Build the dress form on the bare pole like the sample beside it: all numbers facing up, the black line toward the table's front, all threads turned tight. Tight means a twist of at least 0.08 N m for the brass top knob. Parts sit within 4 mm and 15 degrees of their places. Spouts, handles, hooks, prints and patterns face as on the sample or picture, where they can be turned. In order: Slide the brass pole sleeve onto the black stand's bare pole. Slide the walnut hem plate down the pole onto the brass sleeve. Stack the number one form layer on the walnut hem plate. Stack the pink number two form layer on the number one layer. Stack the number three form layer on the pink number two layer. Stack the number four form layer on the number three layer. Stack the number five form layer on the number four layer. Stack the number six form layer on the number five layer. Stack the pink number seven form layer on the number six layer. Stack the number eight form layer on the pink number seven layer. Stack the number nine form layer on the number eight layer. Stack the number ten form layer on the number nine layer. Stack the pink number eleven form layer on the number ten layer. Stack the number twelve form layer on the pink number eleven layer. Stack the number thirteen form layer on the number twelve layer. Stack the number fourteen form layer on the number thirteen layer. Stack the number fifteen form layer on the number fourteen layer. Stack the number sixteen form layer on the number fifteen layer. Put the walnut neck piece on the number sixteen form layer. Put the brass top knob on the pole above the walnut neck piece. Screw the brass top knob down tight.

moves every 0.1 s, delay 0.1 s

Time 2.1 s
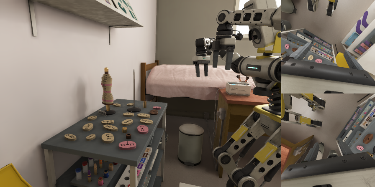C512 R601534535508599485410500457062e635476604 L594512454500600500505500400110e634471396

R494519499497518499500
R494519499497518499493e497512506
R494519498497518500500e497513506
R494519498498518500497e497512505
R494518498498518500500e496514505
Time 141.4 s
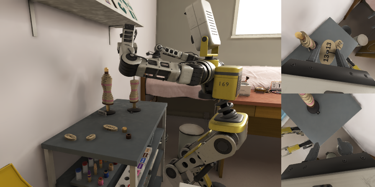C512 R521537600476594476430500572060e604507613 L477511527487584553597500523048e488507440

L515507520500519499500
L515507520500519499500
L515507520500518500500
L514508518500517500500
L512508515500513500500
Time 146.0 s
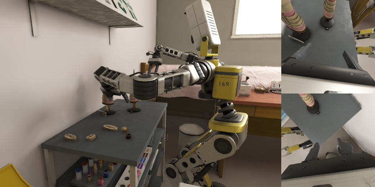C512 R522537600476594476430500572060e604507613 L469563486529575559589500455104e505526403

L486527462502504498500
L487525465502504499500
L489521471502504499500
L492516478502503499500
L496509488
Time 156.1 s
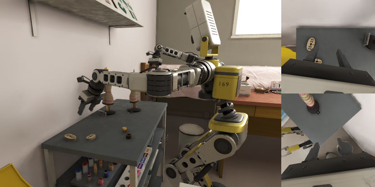C512 R522537600476594476430500572060e604507613 L430567449454584528552499585058e515520393

L471524474498503498500
Re500500499 L476520479e484496515
L484513486499501499500
hold
L500502499499500500500
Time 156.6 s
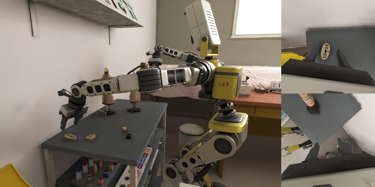C512 R521537600476594476430500572060e604507613 L416579437458586528555499583058e507518401

L500500500
hold
L500505500
L501514500
L500522500
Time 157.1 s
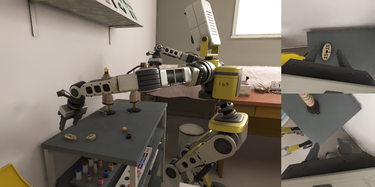C512 R522537600476594476430500572060e604507613 L416580437458587528556500583058e506519401

L500524500
L500521500
L500515500
L500509500
hold
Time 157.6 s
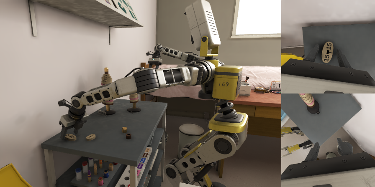C512 R521537600476594476430500572060e604507613 L416591437458587528556500583058e504520403

hold
L500500500500500500475
hold
hold
hold
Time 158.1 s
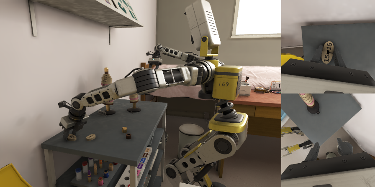C512 R521537600476594476430500572060e604507613 L416592437458587528555500583034e504520403

L500498500
L501487502500501500500
L503475505500502500500
L508464513500505500500
L513459521500508500500
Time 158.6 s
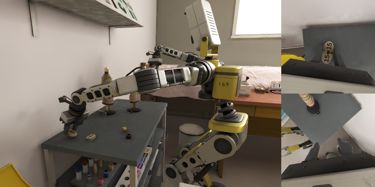C512 R522537600476594476430500572060e604507613 L417585438459587529557500582034e506520402

L518459528500510500500
L521462531500511500500
L522465534500512500500
L522467535500512499500
L522467536500512499500
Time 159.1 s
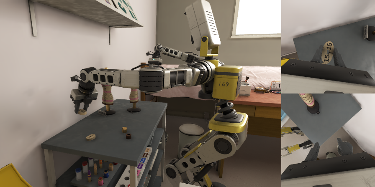C512 R522537600476594476430500572060e604507613 L427564454465587536572501569034e509518399

L522466536501512500500
L522467536501512500500
L521467536500512500500
L521467536500513499500e490486513
L521466536500513499500
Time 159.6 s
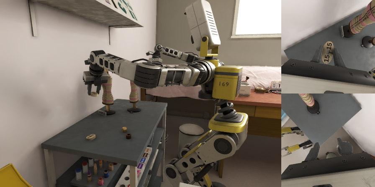C512 R521537600476594476430500572060e604507613 L439546474474587543586500551034e506515402

L521466535500512500500
L522467536500512500500
L522468536500513500500
L523469537500513500500
L524471538501513500500e491481523
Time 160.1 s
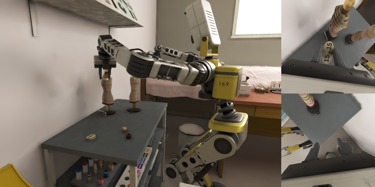C512 R522537600476594476430500572060e604507613 L450528493485587547596500529034e499506412

L525473539501513500500e492480525
L527477539500513500500e492482527
L529480540500514499500e493484528
L531485540500514499500
L532490540500513500500
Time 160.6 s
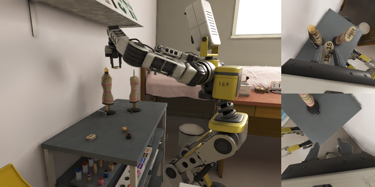C512 R522537600476594476430500572060e604507613 L465515514498587550600500505034e495496426

L534497540501514500500
L535501540501514500500
L533505538500513500500
L530506535500512500500e498494527
L522508528500509500500
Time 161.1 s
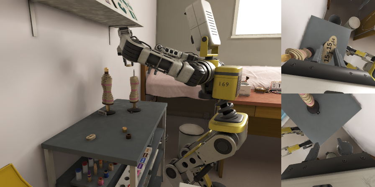C512 R522537600476594476430500572060e604507613 L483515536510587549598500480034e492492441

L515507519501506500500
L508504510
hold
L500500500
hold
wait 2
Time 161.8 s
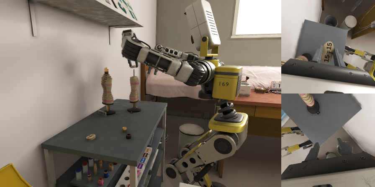C512 R521537600476594476430500572060e604507613 L488517543514586548596500472034e491492448

L500503499
L501506499
L501508499
L500508499
L500508500
L500509500
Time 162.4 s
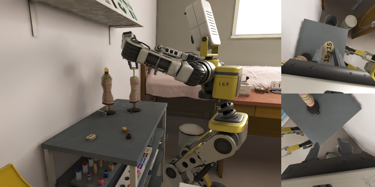C512 R522537600476594476430500572060e604507613 L488520543514586548596500472034e491493447

L500511500
L500513500
L500516500
L500519500
L500518500
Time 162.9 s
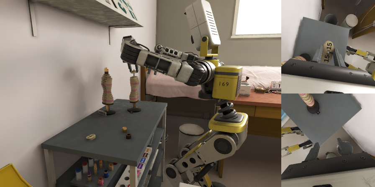C512 R522537600476594476430500572060e604507613 L489526543514586548596500472034e490496446

L500514500
L500507500
hold
hold
L500500500499500500525
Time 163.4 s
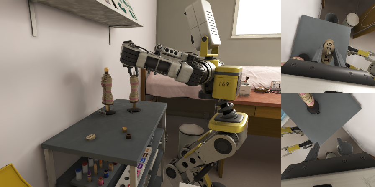C512 R522537600476594476430500572060e604507613 L489532543514586548596500472034e489498446

hold
hold
hold
L499499498
L496493488501498500500
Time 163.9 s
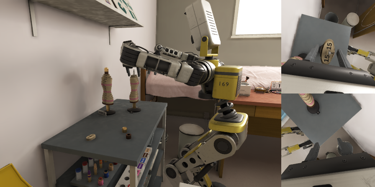C512 R522537600476594476430500572060e604507613 L488532543514587548596500472059e489498446

L492487477501494500500
L489489472501489499500e506496471
L488495473501484499500
L488501475501482500500
L488504475502482500500
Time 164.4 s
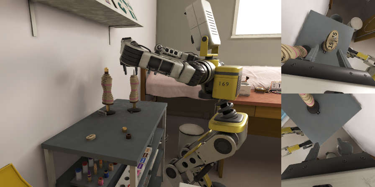C512 R522537600476594476430500572060e604507613 L483529529503586551600500495059e492498431

L488507476502481500500
L489509476501481500500
L489510477501482500500
L488512478501482501500
L488513478501481501500
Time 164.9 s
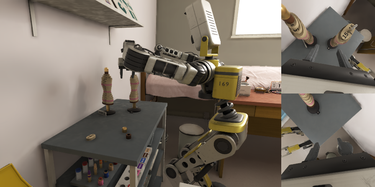C512 R522537600476594476430500572060e604507613 L477533517486584552597500526059e496501420

L489512478501481501500
L489512478502481500500
L489512478502481501497
L489513477501482501500
L489513477501482501500
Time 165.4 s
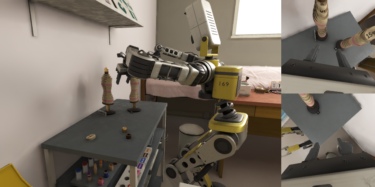C512 R522537600476594476430500572060e604507613 L471540504465582546580500560056e501508409

L489513477501481501500
L489513477500481501500
L489512478500481501500
L489512478501481501500
L490513477501482501500
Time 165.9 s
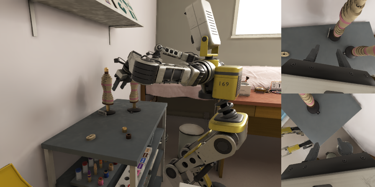C512 R522537600476594476430500572060e604507613 L466546493451581533557500582056e504511404

L490513477500482502497
L489512477500481502500
L489512477501481502500
L490512477501481501500
L490513477500482501500
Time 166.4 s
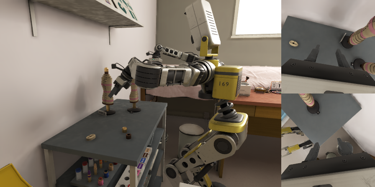C512 R522537600476594476430500572060e604507613 L459554479440578514521500598053e507515401

L490513477500482502500
L490513477500481502500
L490512477499481502500
L490512478499481502500
L490512478500481502500e498497504
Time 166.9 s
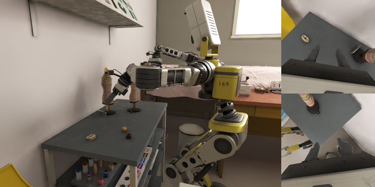C512 R522537600476594476430500572060e604507613 L455560468436576493490500600053e507516401

L491512477500482501500
L491512477499482501500
L491513477499481501500
L490513477499481502500
L490512478499482502500
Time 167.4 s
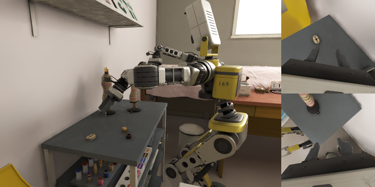C512 R521537600476594476430500572060e604507613 L449567455440575471456500590053e505516403

L491512478499482501500
L491512477499481501500
L491512478499481502500
L491513478498481501500
L492512478498482501500
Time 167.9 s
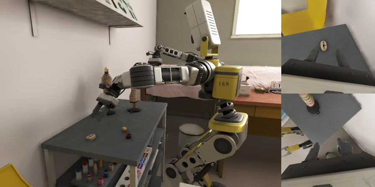C512 R522537600476594476430500572060e604507613 L444573443452572450428500569053e502516407

L492511479499483501500e495498508
L493509483499486501500
L494507488499489501500
L498504493
L499501497500498500500
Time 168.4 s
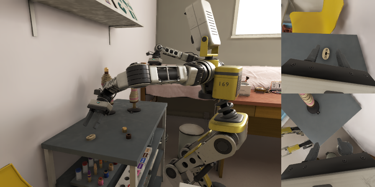C512 R522537600476594476430500572060e604507613 L441579434466570438412500548053e498516412

L500500500
hold
L500501501
L500509501
L500519501
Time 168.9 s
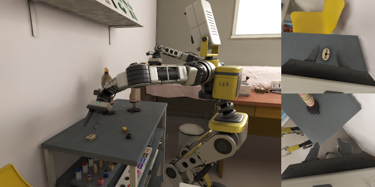C512 R522537600476594476430500572060e604507613 L441579434467571438412500547053e498517412

L500524500
L501523500
L501518500
L500513500
hold
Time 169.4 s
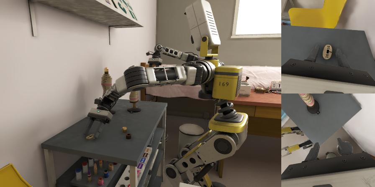C512 R521537600476594476430500572060e604507613 L441590434467571437412500547053e496519415

L500502500
hold
L500500500500500500474
hold
hold
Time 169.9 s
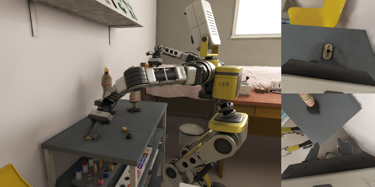C512 R521537600476594476430500572060e604507613 L441591434467571437412500547029e496520415

hold
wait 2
L500487501500502500500
L501473502501505500500
L502464504501511500500
L502463507500516500500
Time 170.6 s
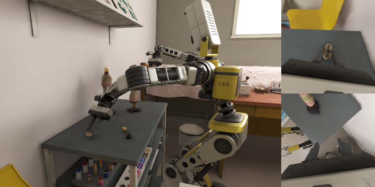C512 R522537600476594476430500572060e604507613 L441584435463571440415500552029e497518413

L502465509499518500500
L502467509500519500500
L503468510500519500500
L504469511500519500500
L504470512500519500500
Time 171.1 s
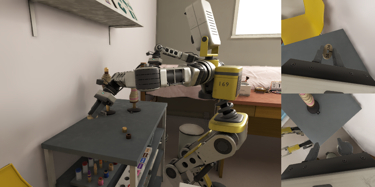C512 R522537600476594476430500572060e604507613 L443565440445571456438500578029e506517401

L505470513500518500500
L505471515500518500500
L506472517500519500500
L507473519500519500500
L508474519500519500500
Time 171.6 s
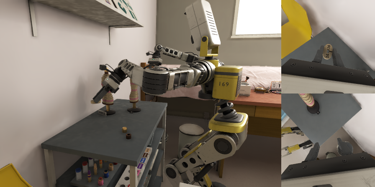C512 R521537600476594476430500572060e604507613 L446549448433571478469500595029e513519395

L508474520500519500500
L509475521500519500500
L509476523500519500500
L509477523500519500500
L510478524500519500500
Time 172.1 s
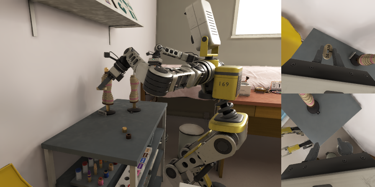C512 R522537600476594476430500572060e604507613 L450536459430571503504500600029e514519394

L511479525500518500500
L511481525500518500500
L511482526501519500500
L512483527501519500500
L512484528500519500500
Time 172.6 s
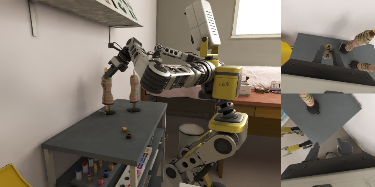C512 R521537600476594476430500572060e604507613 L456525473435571527538500592029e512516395

L512486529500519500500
L513488529500519500500e495489507
L514489529500519500500
L514490530501519500500
L514493531501519500500
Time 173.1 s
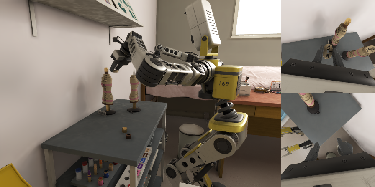C512 R522537600476594476430500572060e604507613 L464517491450571550571500571029e508510400

L514494530500519500500
L514494530500519500500
L514496531500518500500e492488512
L514497531500518500500
L515497530500519500500
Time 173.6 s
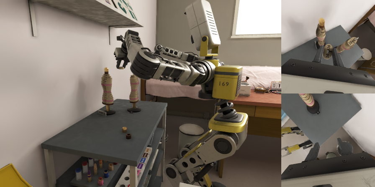C512 R522537600476594476430500572060e604507613 L472515507470571564591500542029e503504407

L515498530500519500500
L515498531501519500500
L515499531501519500500
L514500530500519500500
L514500530500519500500
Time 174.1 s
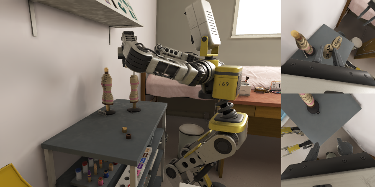C512 R521537600476594476430500572060e604507613 L480514524495571570600500507029e496500419

L515501530500518500500e490493527
L515502530500518500500e491494528
L514503528501517500500e491497528
L511505523501513500500
L508505517500509500500
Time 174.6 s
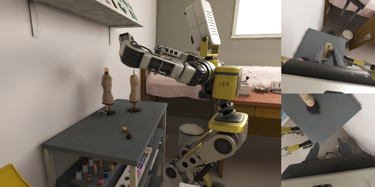C512 R521537600476594476430500572060e604507613 L487515539517571569597500476029e491498434

L504503509500505500500
L501501503
hold
hold
L501503501
L502506501
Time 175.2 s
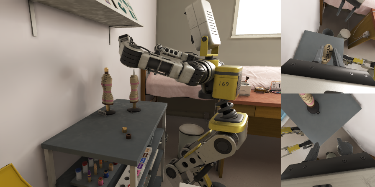C512 R522537600476594476430500572060e604507613 L488516542520571568596500472029e491498436

L501508501
L500509500
L500510500
L500511500
L500513500
